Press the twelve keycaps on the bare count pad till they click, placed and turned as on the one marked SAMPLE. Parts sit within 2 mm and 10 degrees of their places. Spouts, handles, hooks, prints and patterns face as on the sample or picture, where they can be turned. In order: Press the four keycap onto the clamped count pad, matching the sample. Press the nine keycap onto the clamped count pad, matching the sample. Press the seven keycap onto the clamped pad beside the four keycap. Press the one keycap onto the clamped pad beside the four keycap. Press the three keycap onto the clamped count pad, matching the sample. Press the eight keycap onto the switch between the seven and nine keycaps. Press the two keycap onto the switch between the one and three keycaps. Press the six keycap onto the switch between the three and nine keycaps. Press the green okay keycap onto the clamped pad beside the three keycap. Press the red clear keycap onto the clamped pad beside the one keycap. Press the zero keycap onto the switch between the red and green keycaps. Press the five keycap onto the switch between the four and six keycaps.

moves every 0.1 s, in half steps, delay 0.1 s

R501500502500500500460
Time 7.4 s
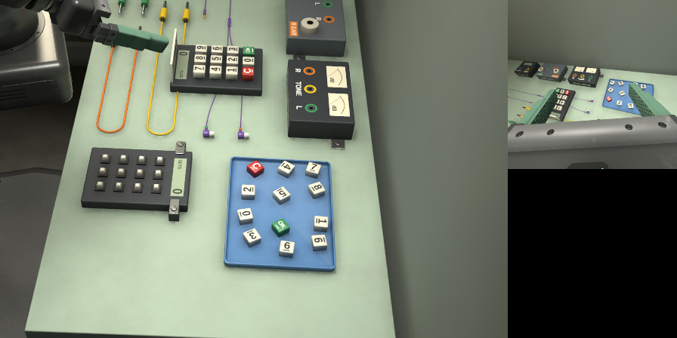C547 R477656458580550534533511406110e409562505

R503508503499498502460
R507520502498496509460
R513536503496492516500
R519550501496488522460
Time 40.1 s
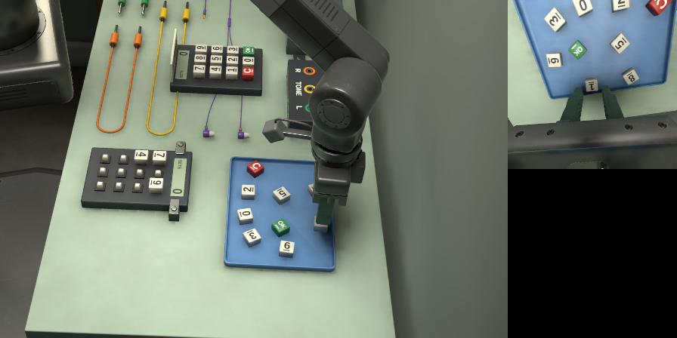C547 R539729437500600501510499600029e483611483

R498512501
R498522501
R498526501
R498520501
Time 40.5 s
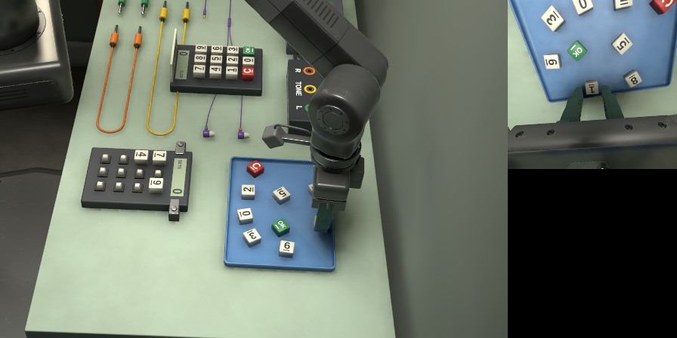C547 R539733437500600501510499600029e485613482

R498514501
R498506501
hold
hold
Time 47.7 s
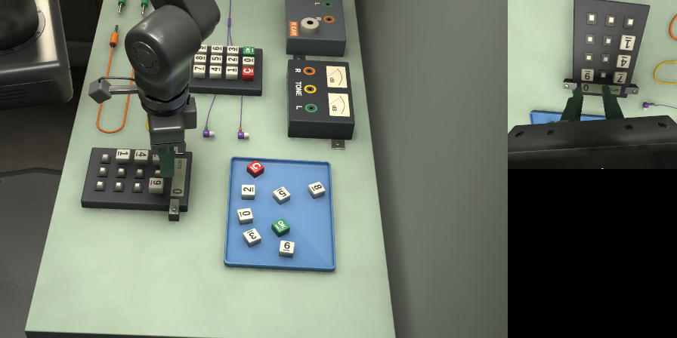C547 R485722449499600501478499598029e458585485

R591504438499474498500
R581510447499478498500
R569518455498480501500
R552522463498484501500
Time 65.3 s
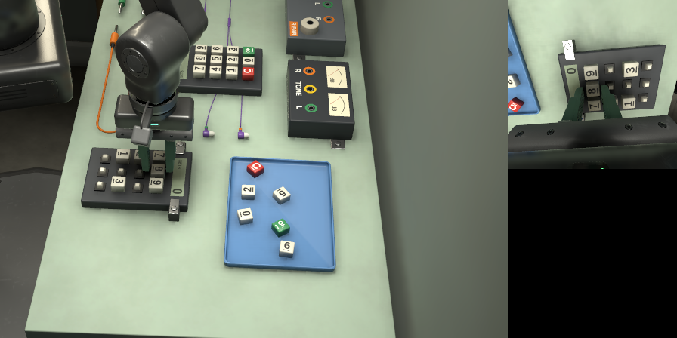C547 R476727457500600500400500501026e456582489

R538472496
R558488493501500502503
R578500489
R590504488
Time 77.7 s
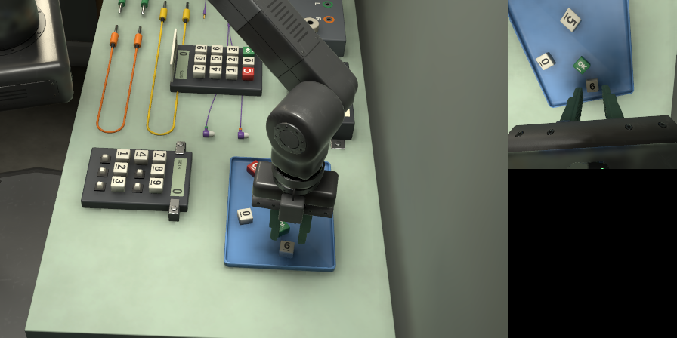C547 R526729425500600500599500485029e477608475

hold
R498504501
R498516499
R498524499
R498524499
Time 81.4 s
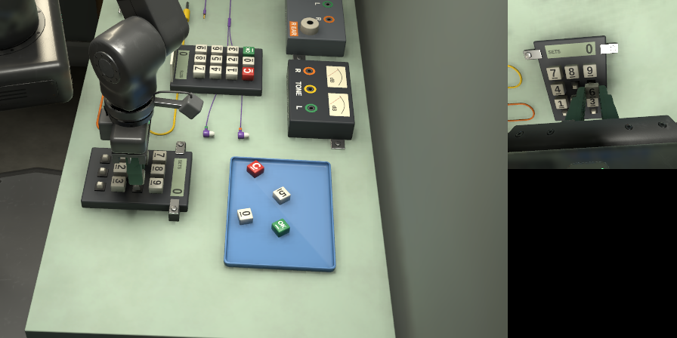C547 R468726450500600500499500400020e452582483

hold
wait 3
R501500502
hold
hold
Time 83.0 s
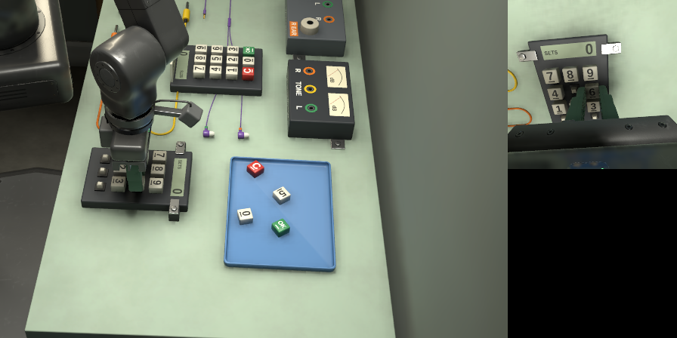C547 R468730450500600500499500400020e455585481

R501520502
R500524500
R500526500
hold
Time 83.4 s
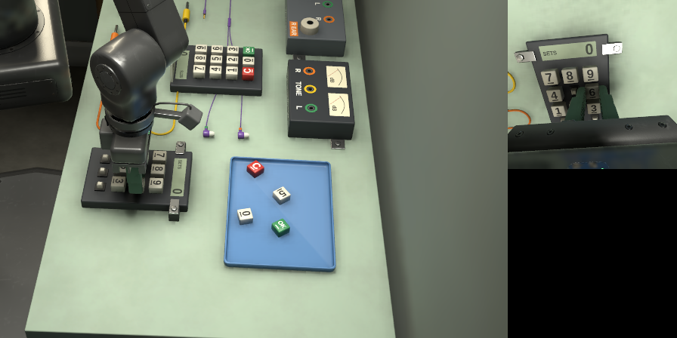C547 R468731450500600500499500400020e456586480

hold
R500512500
R500502500500500500510
R500498500500500500506
hold
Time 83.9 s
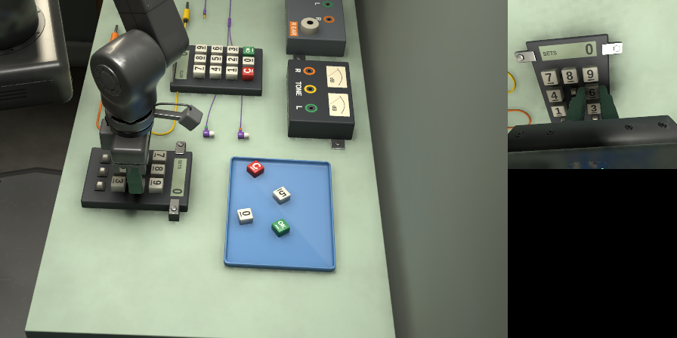C547 R468731450500600500499500400020e456586480

hold
hold
hold
R499496502
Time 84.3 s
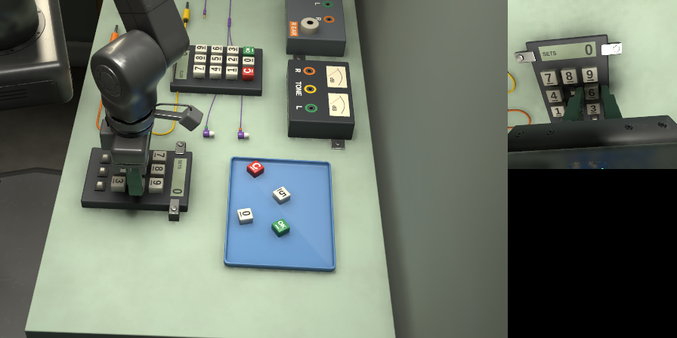C547 R468731450500600500498500400026e456586480

R499486502
R501472502
R506462500500498500500
R518460497500494500503
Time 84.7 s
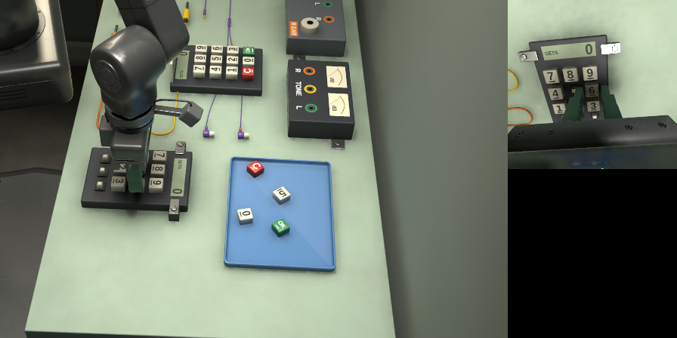C547 R468727450500600500499500400026e452582483

R535472491500488500500
R552488486500484500500
R571498481500478500500
R587500479500474500500
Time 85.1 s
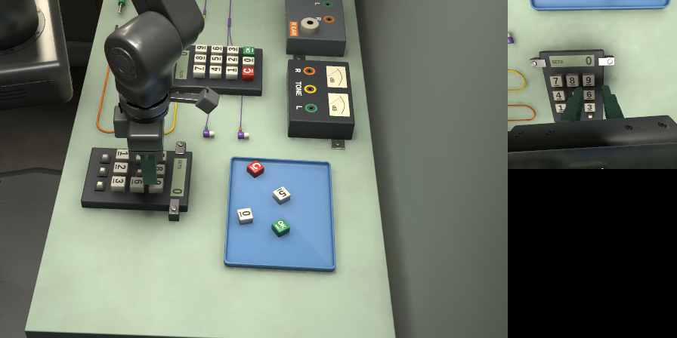C547 R477722447500600500508500400029e455583485

R603500475500470500500
R608500471500468500500
R606502472500468500500
R599504474499470498500
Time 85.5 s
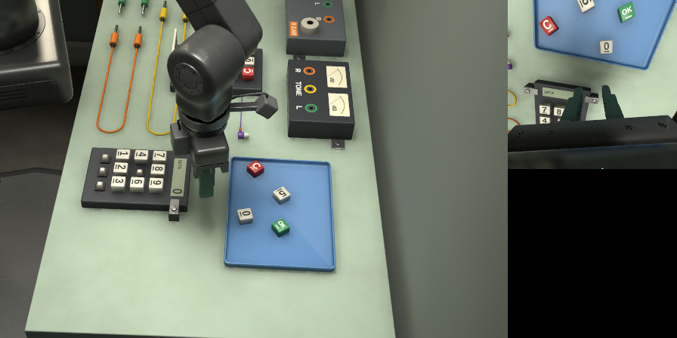C547 R500722441499600500531500405029e465591483

R587510479499474498500
R571518481499478498500
R556522485499482498500
R544520488499486498500
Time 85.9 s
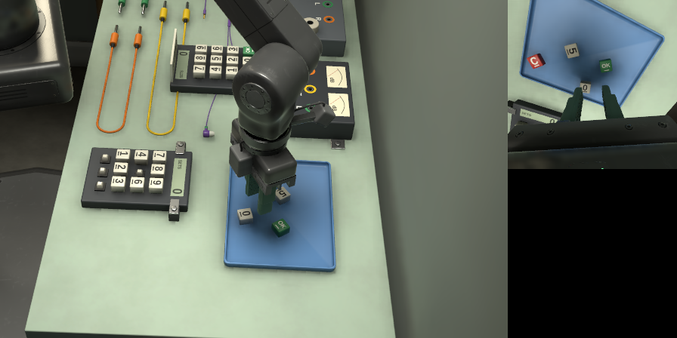C547 R518726436500600500548500412029e474600481

R529514492500490500500
R515510496500494500500
R506504498
hold
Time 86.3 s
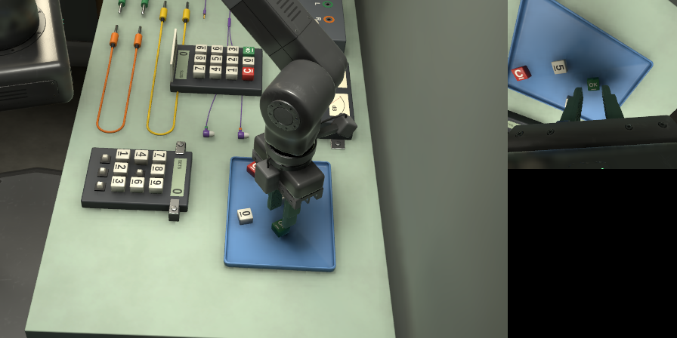C547 R524729435500600500554501416029e477604480

hold
hold
hold
R496498501
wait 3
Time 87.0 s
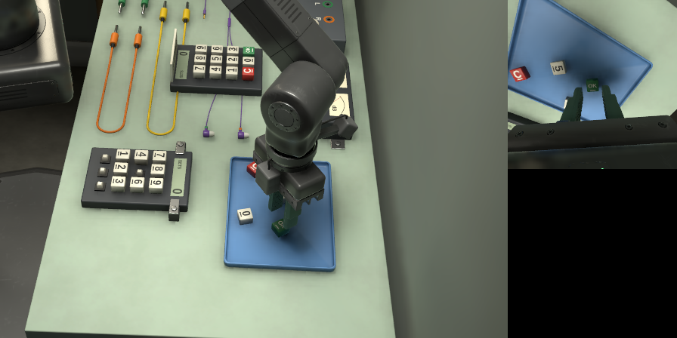C547 R523729435500600500554500416029e477604480

R496510501
R496522501
R498526499
R498522501
R498514501
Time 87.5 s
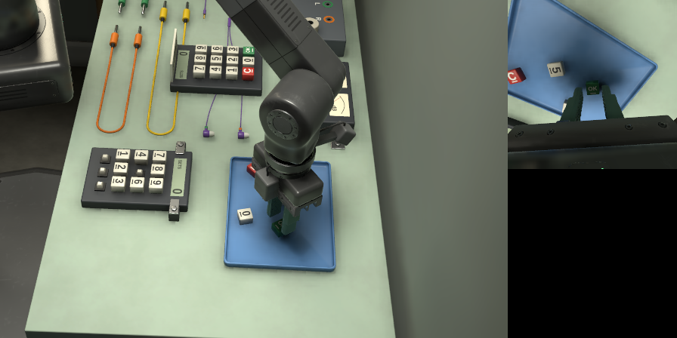C547 R523733434500600500553500416029e478607479

hold
R498500501
R499498502499500498471
hold
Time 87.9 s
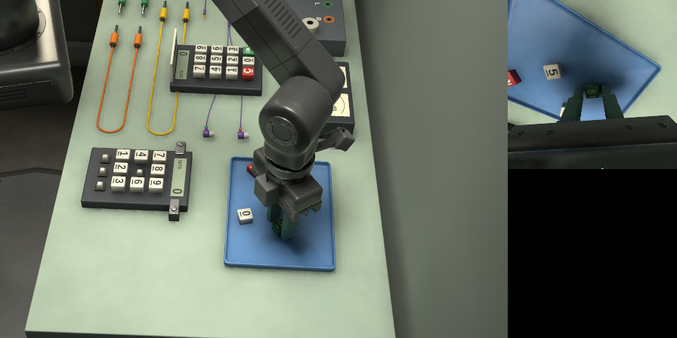C547 R523735434500600500554500416029e479608479

R498498501
hold
hold
hold
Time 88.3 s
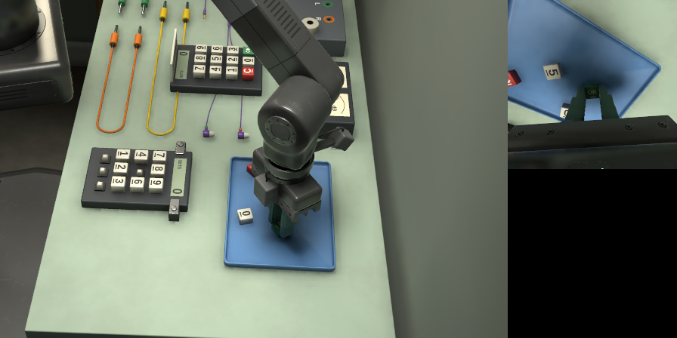C547 R523735434500600500554500416020e479608479

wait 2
R498484501
R496468501
R489452505498502501500
R479444506500504500500
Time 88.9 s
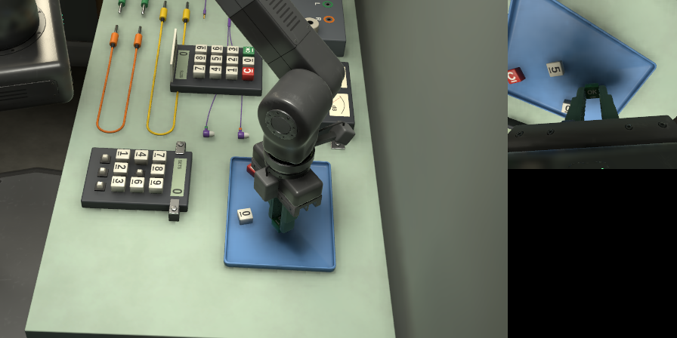C547 R523729435500600500553500415020e476604480

R461452510500508500500
R443468513500512500500
R424484518500518500500
R407494523501522502500
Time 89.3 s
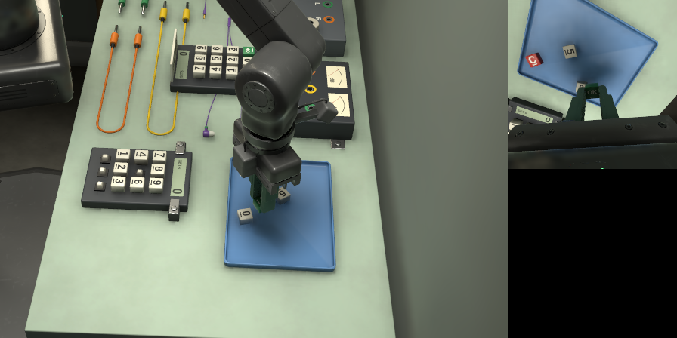C547 R511722437501600500545499411020e468594482

R391498525501526502500
R383498527500528500500
R381498528500528500500
R383498527500528500500
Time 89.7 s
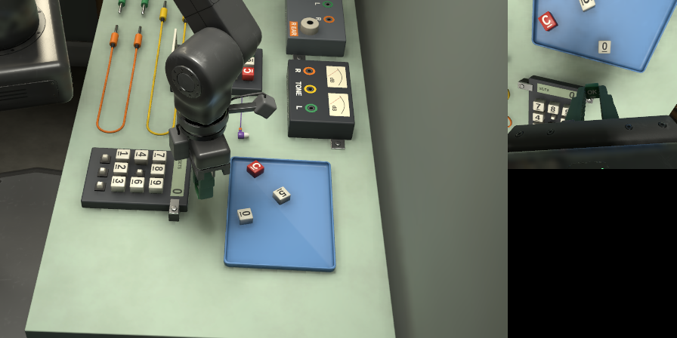C547 R487722443500600500527500404020e458585483

R387500526501526502500
R395502524501524502500
R409506522500522500500
R422510519500520500500
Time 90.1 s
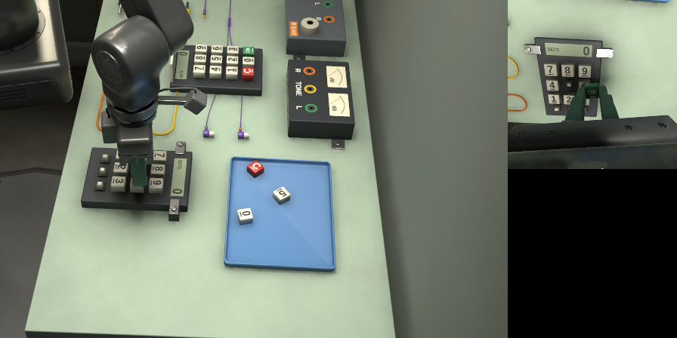C547 R465723448500600500508500400020e448580483

R438510515500514500500
R454510512501510502500
R469508508499508502500
R481506505
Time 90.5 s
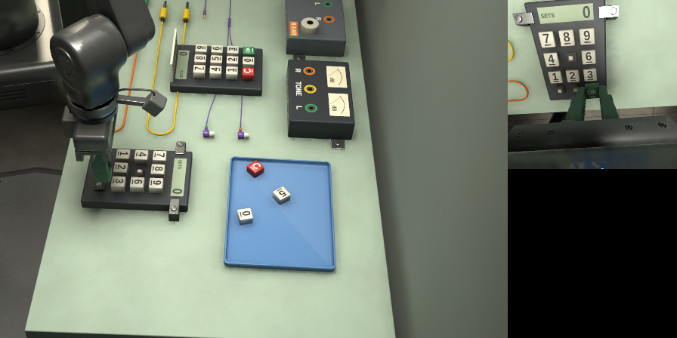C547 R454725450500600500499500400020e446580481

R491504505500502500500
hold
hold
hold
hold
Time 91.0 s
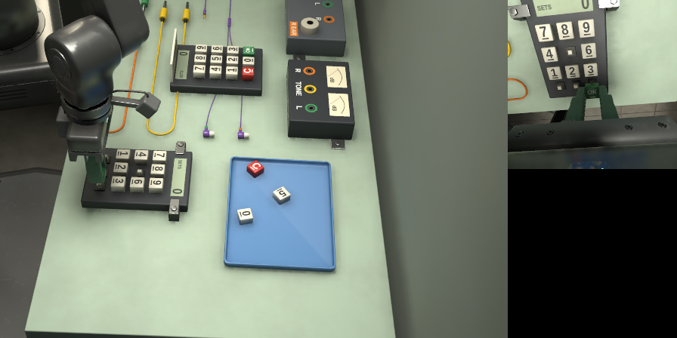C547 R453726450500600500498500400020e446580480

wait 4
R501506502
R501512502
R500512500
R500510500
R499512502
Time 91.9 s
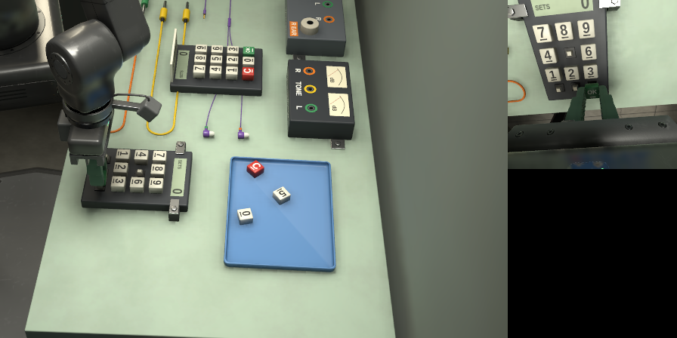C547 R453728450500600500498500400020e448582479

R499512502
R499514502
R498518501
R499520502
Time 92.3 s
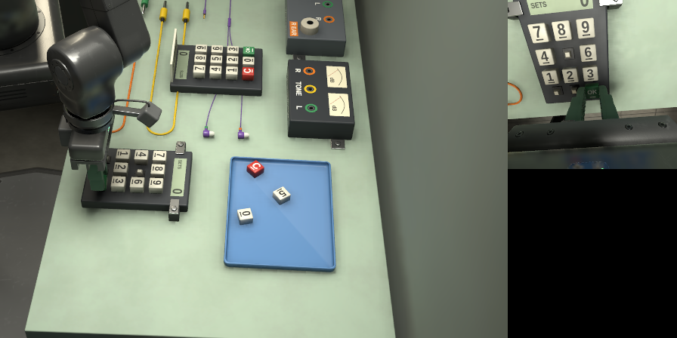C547 R453731450500600500498500400020e449583477

R499524502
R501526502
hold
hold
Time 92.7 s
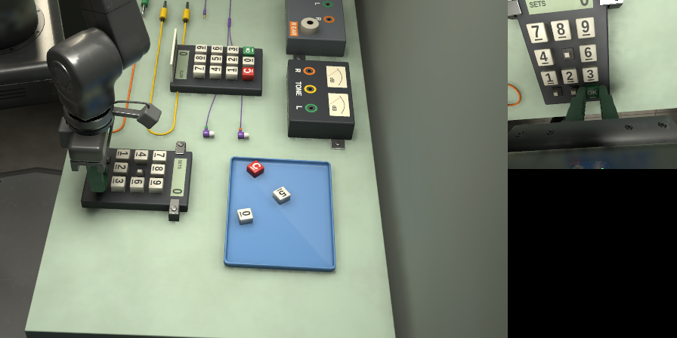C547 R453731450500600500498500400020e450584477

R501512502
R499502502500500500510
R499498502500500500506
hold
hold
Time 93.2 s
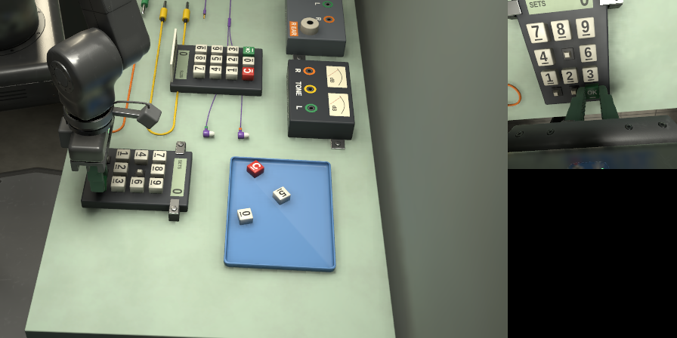C547 R453731450500600500498500400030e449584477

hold
hold
R500496500
R500486500
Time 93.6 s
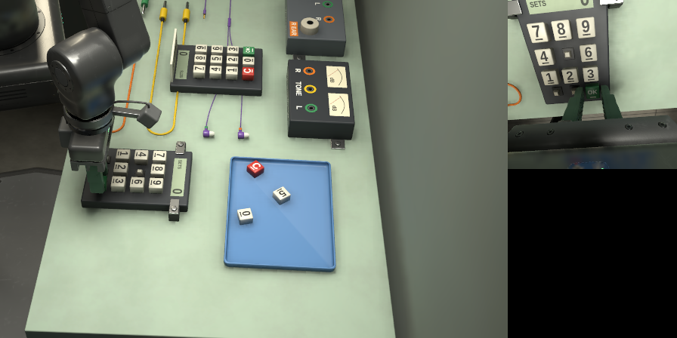C547 R453731450500600500498500400026e449583477

R501474502
R507462504500496500500
R519460507500492500503
R538472511500486500500
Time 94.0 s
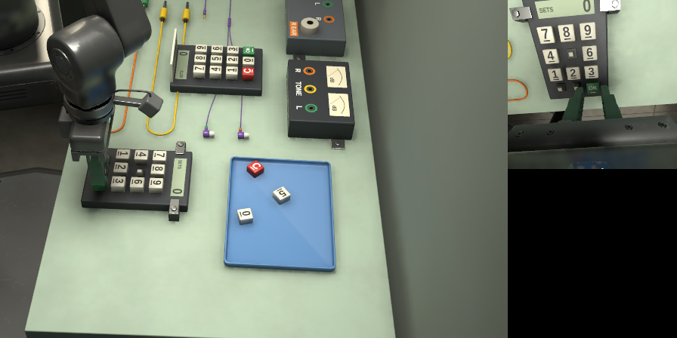C547 R455724451500600500501500400026e445579483

R557488514500480500500
R580498520500474500500
R598500526500468500500
R613500528499460498500
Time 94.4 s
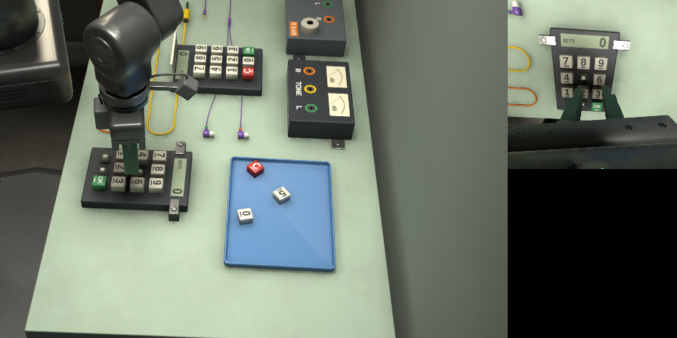C547 R472722455499600500520500402029e452580488

R617500529499458498500
R615502529500460500500
R609504527500462500500
R594512525502466499500
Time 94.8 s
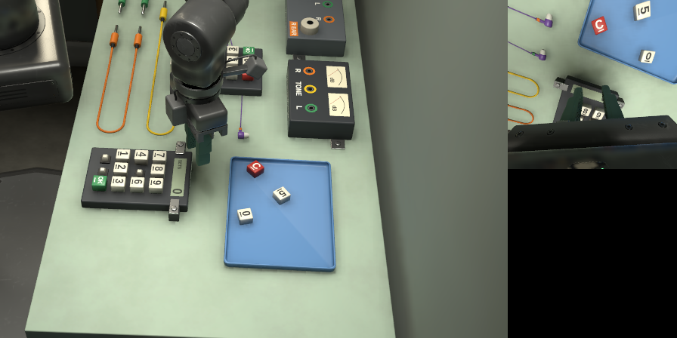C547 R497723460499600499548500412029e463585494

R580518520501472498500
R562520516499478498500
R547520514499482498500
R532516510499488498500
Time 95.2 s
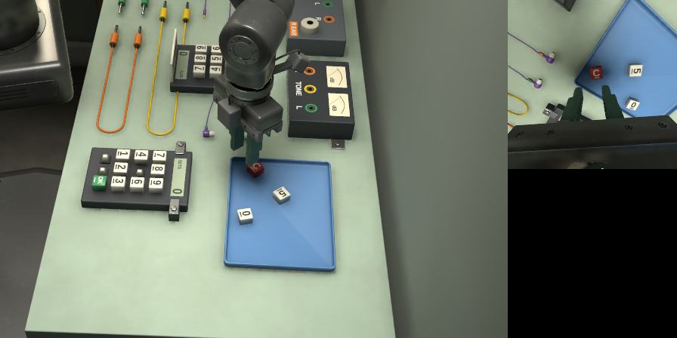C547 R511727464500600500563500423029e472591497

R518510504500494500500
R507504502
R501500502
R498498501499500498500
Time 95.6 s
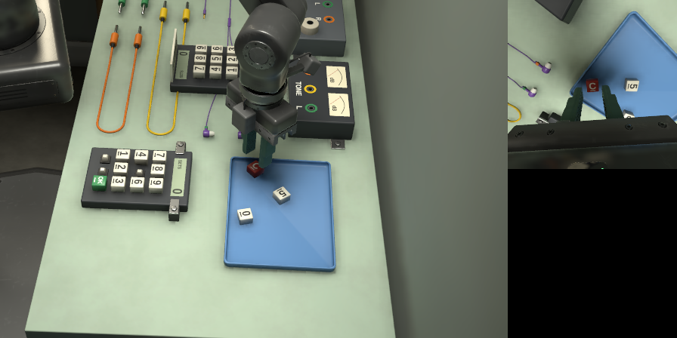C547 R514729465499600500565500424029e474593497

hold
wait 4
R496498501
hold
hold
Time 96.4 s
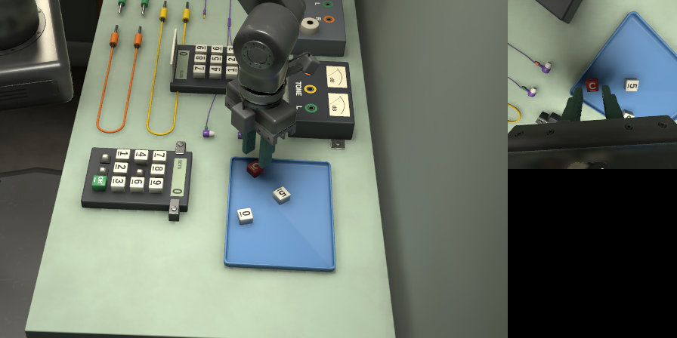C547 R514729464500600500565500424029e474593497

hold
R498510501
R498522499
R498526499
R498522501
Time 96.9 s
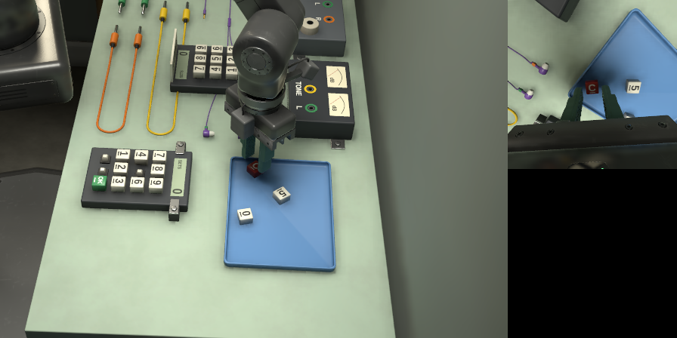C547 R514733464500600500565500424029e476596496

R499514502
R497506503
hold
hold
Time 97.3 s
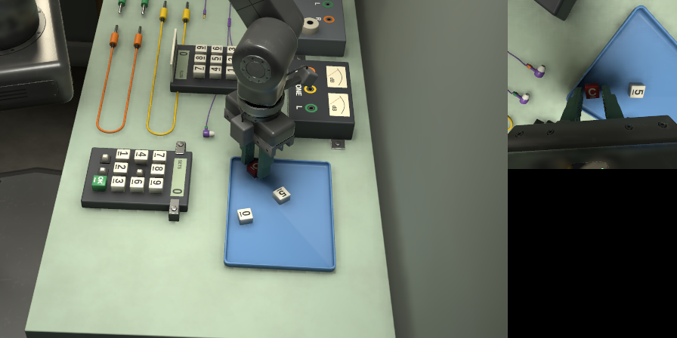C547 R514735464500600500565500424029e477597495

R498498501500500500471
hold
hold
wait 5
R498484501
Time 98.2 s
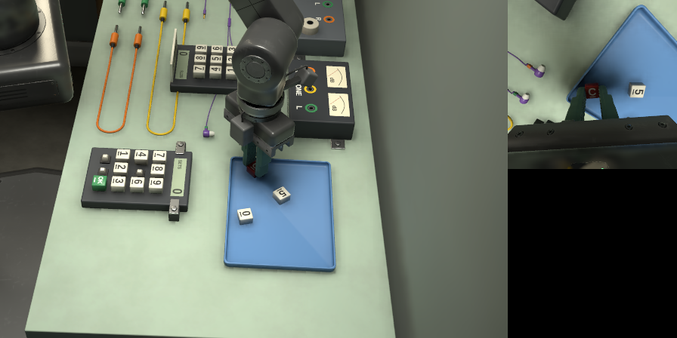C547 R514735464500600500565500424020e477597495

R496468501
R490452501500502500500
R480444501500506500500
R459454503500514500500
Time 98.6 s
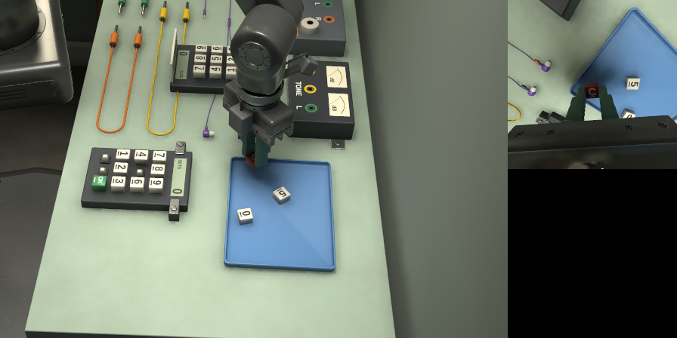C547 R512726464500600500564500423020e471591497

R440468501500520500500
R418484501500528500500
R401494502500534500500
R387498503500538500500
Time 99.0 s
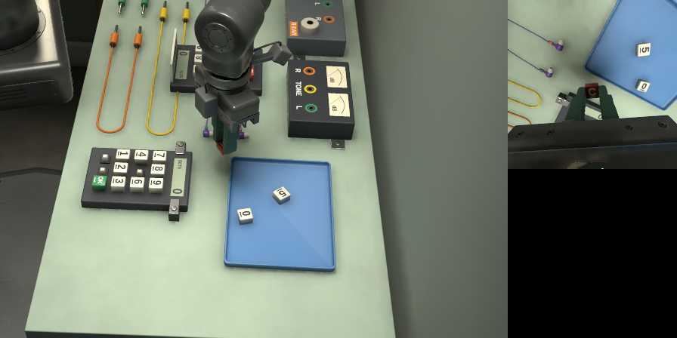C547 R495722464500600500547500412020e462583497

R379498503500540500500
R381500503500542500500
R389504503500538500500
R404506503501532502500
